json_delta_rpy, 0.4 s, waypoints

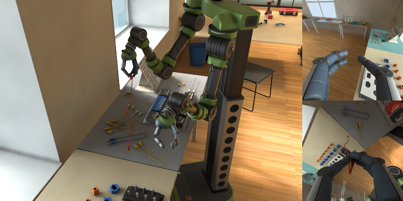R 546 63 560, 1 23 -97, -94 -34 -9, 3, tips 0 -11 144, 12 3 143, -12 14 147. L 470 639 512, 15 92 -35, 98 -19 -8, 24, tips 0 21 145, 12 -20 146, -12 -20 146. Base. Camera 700 1493 1313, -16 -82 -55, -98 20 -2

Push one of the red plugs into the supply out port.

{"right": {"position": {"x": 0.5, "y": 0.8, "z": -0.2}, "rotation": {"roll": -0.6, "pitch": 0.2, "yaw": 0.0}, "grip": 0.00, "thumb": {"thumb_x": 0.0, "thumb_y": 7.2, "thumb_z": -3.1}, "index": {"index_x": 0.0, "index_y": 0.3, "index_z": 0.2}, "middle": {"middle_x": 0.0, "middle_y": -16.3, "middle_z": -6.7}}, "left": {"position": {"x": -0.7, "y": 0.4, "z": 0.1}, "rotation": {"roll": 0.3, "pitch": 0.3, "yaw": -0.2}, "thumb": {"thumb_x": 0.0, "thumb_y": 0.3, "thumb_z": 0.1}, "index": {"index_x": 0.0, "index_y": 0.1, "index_z": -0.1}, "middle": {"middle_x": 0.0, "middle_y": 0.1, "middle_z": -0.1}}, "base": {"forward": 0.0, "left": 0.8, "turn_left": 0.0}}
